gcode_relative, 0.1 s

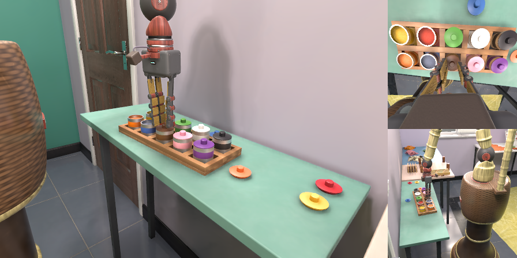R 471 -128 82, 5 1 -100, 28 -96 0, 28. Camera 184 -646 275, 56 75 -35, 81 -59 4

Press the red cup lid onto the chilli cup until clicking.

G91 G1 X3.8 Y-8.5 Z4.4
